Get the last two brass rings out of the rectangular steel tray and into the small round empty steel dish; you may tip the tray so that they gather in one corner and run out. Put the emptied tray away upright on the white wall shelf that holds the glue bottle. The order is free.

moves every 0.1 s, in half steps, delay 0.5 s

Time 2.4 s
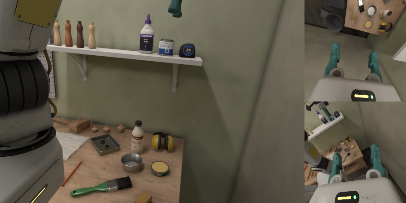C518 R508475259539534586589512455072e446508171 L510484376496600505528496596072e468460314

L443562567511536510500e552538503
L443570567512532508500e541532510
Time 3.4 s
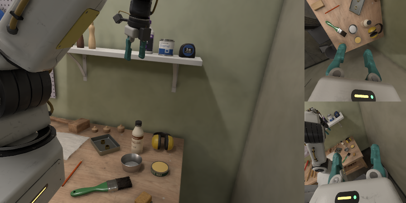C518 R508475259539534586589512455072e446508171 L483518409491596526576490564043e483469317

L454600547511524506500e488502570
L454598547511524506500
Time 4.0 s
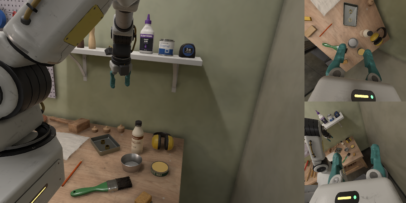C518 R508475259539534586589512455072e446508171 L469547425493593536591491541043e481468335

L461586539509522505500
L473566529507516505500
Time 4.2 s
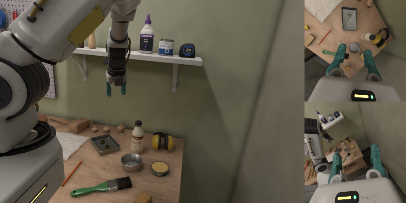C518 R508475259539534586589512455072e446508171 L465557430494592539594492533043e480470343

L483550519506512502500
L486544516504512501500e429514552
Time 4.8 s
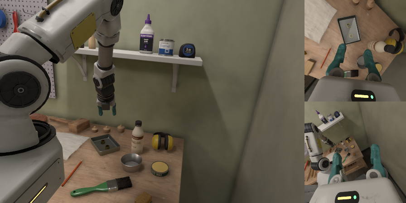C518 R508475259539534586589512455072e446508171 L455583441498589546599496512043e465476369

L500562519508514503500
L499532508
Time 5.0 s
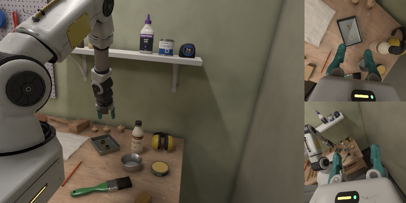C518 R508475259539534586589512455072e446508171 L453588443499588547600497508043e460479373

L499514502502504501500
hold
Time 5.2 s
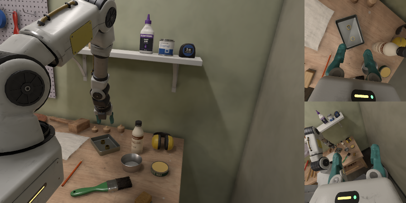C518 R507475259539534586589512455072e446508171 L452597446501588548600498502043e466488377

hold
hold
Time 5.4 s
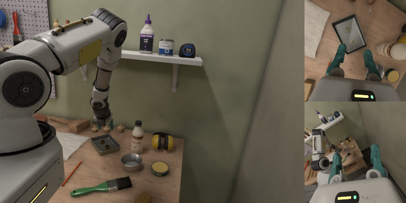C518 R508475260539534585588512455072e446508171 L452604448502587550600500496043e470496379

hold
hold
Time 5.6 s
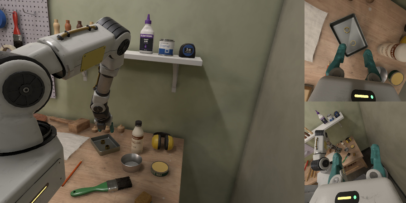C518 R508475259539534585588512455072e446508171 L452606448503586550600500495043e471499380

hold
L497496497
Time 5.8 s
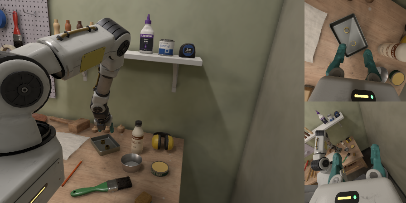C518 R508475259539534586589512455072e446508171 L452606448503586550600500494043e471499380

hold
hold
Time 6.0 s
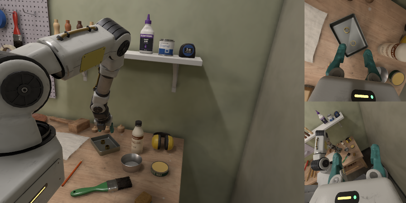C518 R508475259539534586588512455072e446508171 L452606448503586550600500494043e471499380

hold
L498510506503494499500
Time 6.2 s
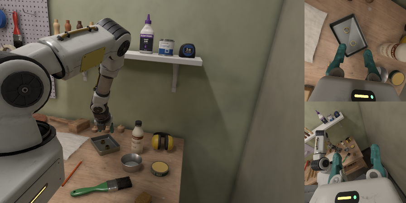C518 R508475259539534586588512455072e446508171 L452606448503586550600500494043e471499380

L498524512503488499500
L497548522500480500500
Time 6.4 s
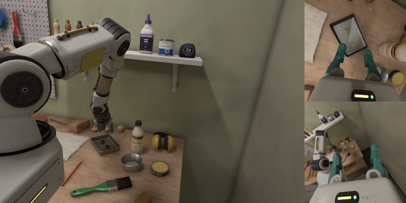C518 R508475259539534586589512455072e446508171 L452606448503586550600500494043e471499380

L496564528500474500500
L495572521500480500500
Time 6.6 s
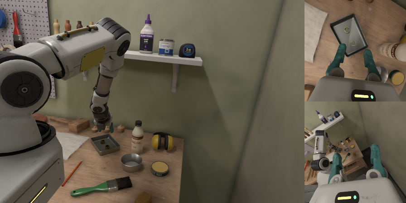C518 R508475259539534586589512455072e446508171 L452606448503586550600500494043e471499380

L497568509
L500556500
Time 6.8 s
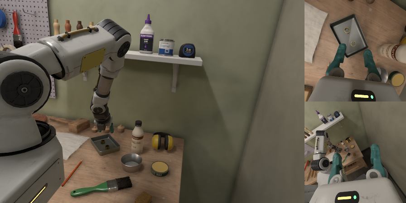C518 R508475259539534586589512455072e446508171 L452608449501586551600500498043e471501380

L499542497
L499524497
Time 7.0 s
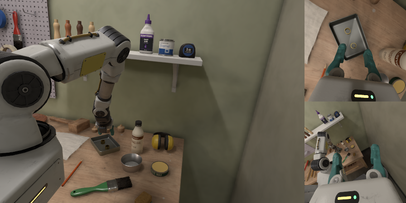C518 R508475259539534586589512455072e446508171 L452615452497586551600500507043e470507383

L499512497
hold
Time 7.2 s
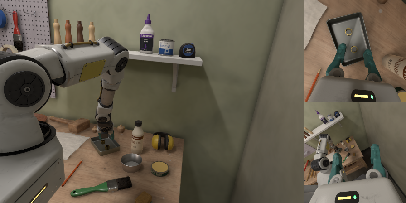C518 R508475259539534585589512455072e446508171 L451622454495586550599500510043e469514384

hold
hold
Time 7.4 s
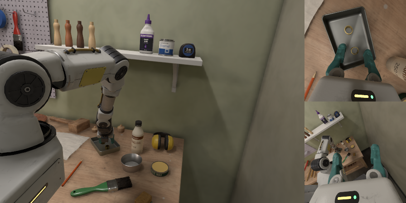C518 R508475259539534586589512455072e446508171 L451628454495586550599500510043e470519384

L498498499502500501468
hold
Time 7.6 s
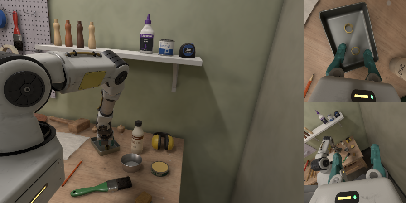C518 R508475259539534586589512455072e446508171 L452629454495586551599500510043e470521384

hold
hold
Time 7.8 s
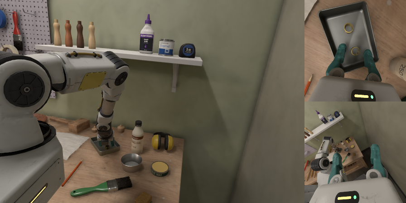C518 R508475259539534586589512455072e446508171 L452629454495586551599500510043e470521384

hold
hold
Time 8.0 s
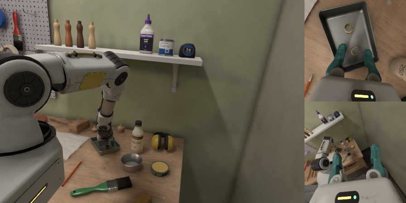C518 R508475259539534586589512455072e446508171 L452629454495586551599500510043e470521384

hold
hold
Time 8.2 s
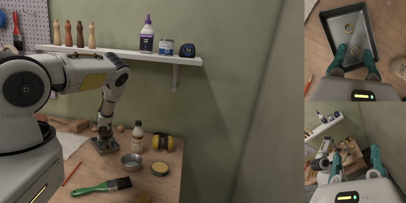C518 R508475259539534586589512455072e446508171 L452629454494586551599500510043e471521384

hold
hold
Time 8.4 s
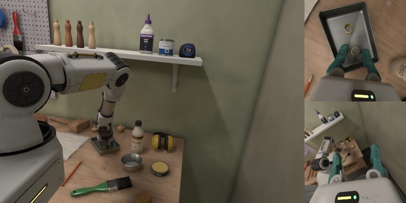C518 R508475259539534586589512455072e446508171 L452629454494586551599500510011e471521384

L499498497500500500532
hold
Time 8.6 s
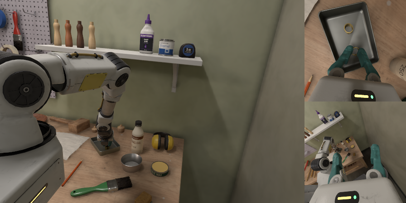C518 R508475259539534586589512455072e446508171 L452629454495586551599500510011e471521384

hold
hold
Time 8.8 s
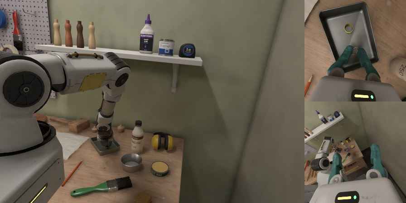C518 R508475259539534586589512455072e446508171 L452629454495586551599500510011e471521384

hold
hold
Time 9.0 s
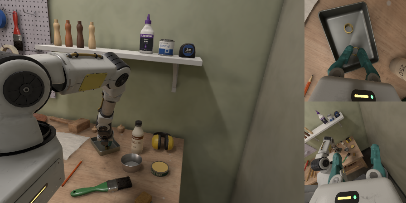C518 R508475259539534586589512455072e446508171 L452629454494586551599500510011e471521384

hold
hold
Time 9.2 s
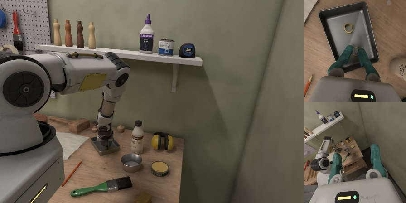C518 R508475259539534586589512455072e446508171 L452629454494586551599500510012e471521384

L498500499
L500506500
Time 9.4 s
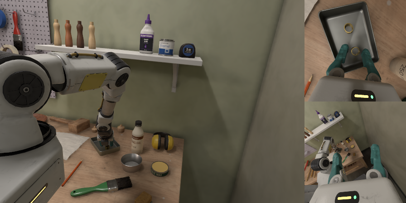C518 R508475259539534586589512455072e446508171 L452629454494586551599500510043e471521384

L501512498
L501518498
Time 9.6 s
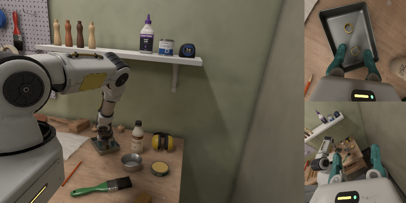C518 R508475259539534586589512455072e446508171 L452629454494586551599500510043e471521384

L501518498
L500512500
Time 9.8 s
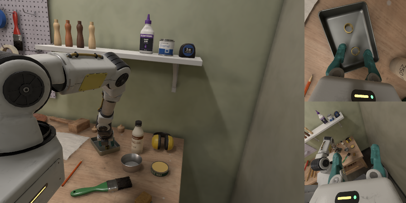C518 R508475259539534586589512455072e446508171 L452629454494586551599500510043e471521384

hold
L498500499
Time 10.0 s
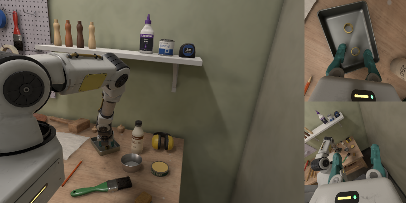C518 R508475259539534586589512455072e446508171 L452631454494586551599500510043e471523384

hold
L499498497
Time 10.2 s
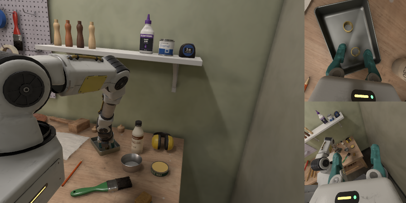C518 R508475259539534586589512455072e446508171 L452632454494586551599500510043e471525384

hold
L499498497500500500468
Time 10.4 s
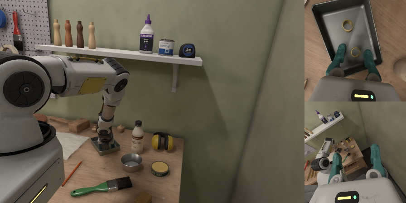C518 R508475259539534586589512455072e446508171 L452633454494586551599500510043e470526384

hold
hold
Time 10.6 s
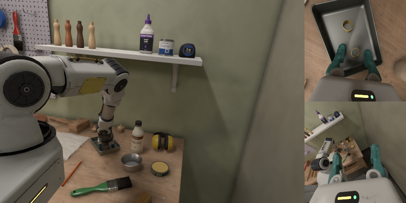C518 R508475259539534586589512455072e446508171 L452633454494586551599500510043e470526384

hold
hold
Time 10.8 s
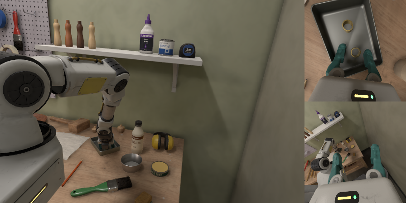C518 R508475259539534586589512455072e446508171 L452633454494586551599500510043e470526384

hold
hold
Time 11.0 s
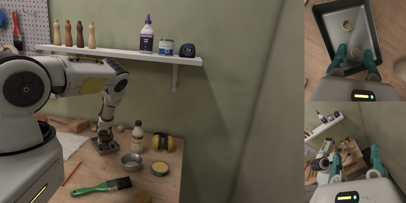C518 R508475259539534586589512455072e446508171 L452633454494586551599500510043e470526384

hold
hold
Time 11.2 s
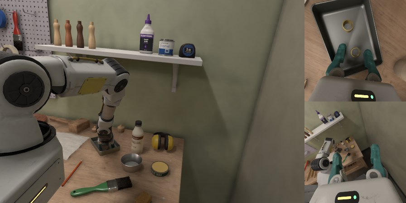C518 R508475259539534586589512455072e446508171 L452633454494586551599500510043e470526384

hold
L498486499500502500500
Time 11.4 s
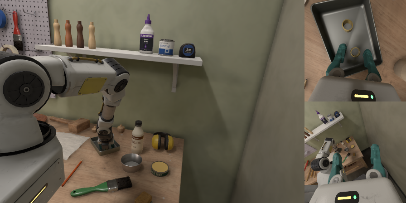C518 R508475259539534586589512455072e446508171 L452633454494586551599500510022e470526384

L501472498500506500500
L503450497500514500500
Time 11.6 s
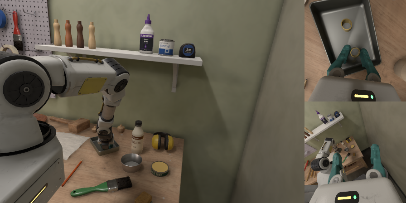C518 R508475259539534586589512455072e446508171 L452633454494586551599500510021e470526384

L507432492498520499500
L525424477498524499500e515424486
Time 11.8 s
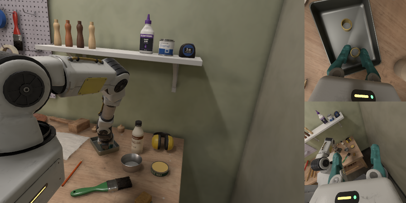C518 R508475259539534586589512455072e446508171 L452633454494586551599500510021e470526384

L546432459498528499500e534428469
L565454440500530500500e551452458
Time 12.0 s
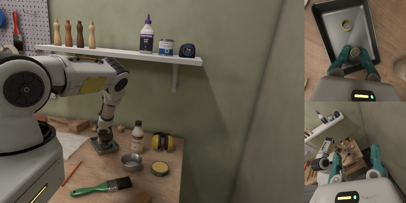C518 R508475259539534586589512455072e446508171 L452631454495586551600500509021e471523384

L579474430498530499500e558470450
L585490426498530499500e559484446
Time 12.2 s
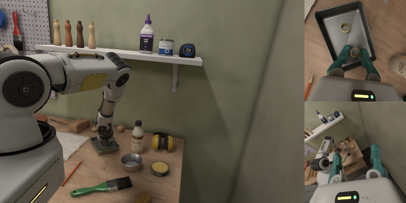C518 R508475259539534585589512455072e446508171 L453625453499586551600500502021e472518383

L585500426498530499500e555492445
L583504427500530500500e547496449
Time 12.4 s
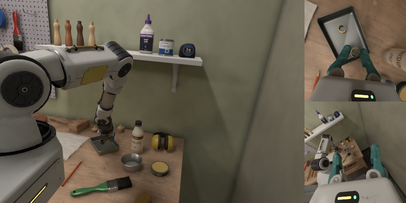C518 R508475259539534585589512455072e446508171 L457617450504586551600500493021e475510380

L577508430500530500500e543500449
L562508443498524499500
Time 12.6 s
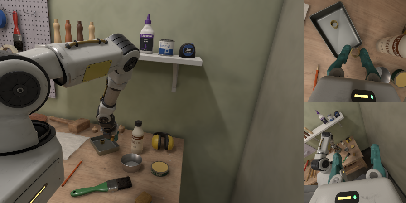C518 R508475259539534585588512455072e446507171 L465614443509586550598500483021e481507375

L547508457498518499500
L526504475500510500500
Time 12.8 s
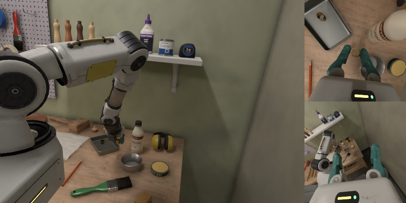C518 R508475259539534585588512455072e446507171 L473614436514586549596500473021e487506370

L508500488500504500500
L501498498
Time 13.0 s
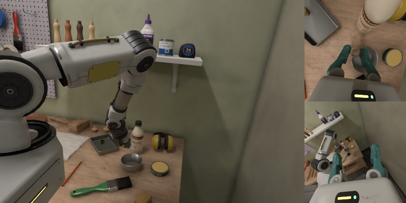C518 R508475259539534585588512455072e446507171 L483615427520586546592500461021e491506365

hold
hold
